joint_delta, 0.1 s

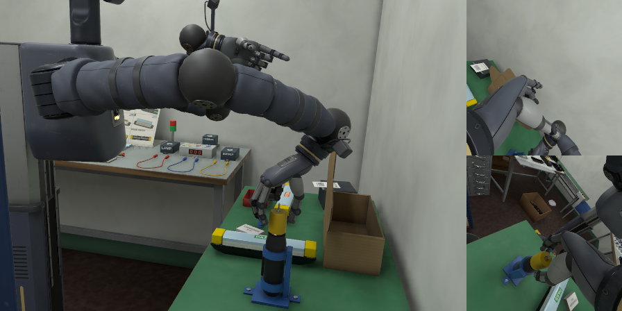R joints 101 31 -119 70 -56 105 26, 513 -259 185, 0 0 -100, -99 -13 0, 44, tips 14 17 124, 24 76 125, 6 77 126, -10 41 66, -21 40 59. L joints 71 17 -44 132 20 -102 143, 502 -9 517, 56 -81 -14, -80 -58 17, 72, tips 15 12 123, 16 -105 124, 6 -43 75, -10 -40 66, -21 -39 60. Torso joints 725. Base. Camera 373 -1054 516, 5 97 -24, 100 -4 5

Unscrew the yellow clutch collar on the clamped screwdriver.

R489557517487598430716500t500500500i500501500m499500500r500500500l501500500 L500500499500500500500499t500500500i500500500m500500500r500500501l500500500 B500500500
